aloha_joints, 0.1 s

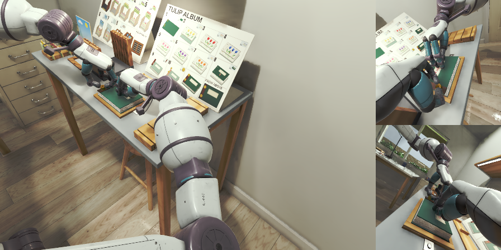R joints 97 23 -70 96 113 -41 -51, 652 241 44, -8 58 -81, -11 81 58, 0, tips 23 62 150, 35 69 156, 9 67 156. L joints 143 84 -115 127 82 -46 9, 608 327 41, 0 -1 -100, -81 59 -1, 5, tips 26 -38 134, 28 -71 136, 9 -56 79. Torso joints 297. Base. Camera 369 -446 578, 48 54 -69, 78 -62 6
[2.502, 1.463, -2.003, 2.211, 1.435, -0.808, 0.154, 0.04, 0.026, -0.038, 0.134, 0.028, -0.071, 0.136, 0.009, -0.056, 0.079, 1.691, 0.398, -1.226, 1.679, 1.977, -0.718, -0.889, 0.00, 0.023, 0.062, 0.150, 0.035, 0.069, 0.156, 0.009, 0.067, 0.156, 0.297, 0.000, 0.000, 0.000]

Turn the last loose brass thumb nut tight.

[2.501, 1.463, -2.004, 2.210, 1.434, -0.808, 0.153, 0.05, 0.026, -0.037, 0.133, 0.029, -0.071, 0.136, 0.009, -0.056, 0.079, 1.689, 0.395, -1.233, 1.674, 1.972, -0.719, -0.891, 0.00, 0.021, 0.058, 0.152, 0.033, 0.061, 0.153, 0.009, 0.062, 0.153, 0.297, 0.000, 0.000, 0.000]
